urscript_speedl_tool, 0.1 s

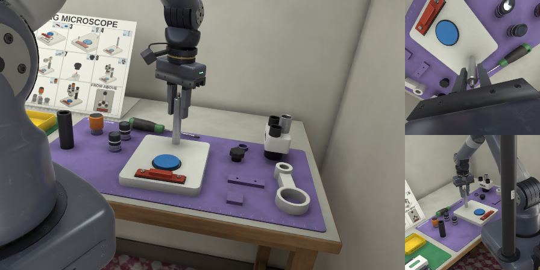R -33 286 721, 0 100 0, -82 0 57, 26. Base. Camera 1177, 4 43 90, 100 -9 0

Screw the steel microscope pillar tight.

speedl(in_tool([0.000, 0.000, 0.000, 0.00, 0.00, 0.00]), a=5)
rq_move(230)
set_base([0.000, 0.000, 0.00])
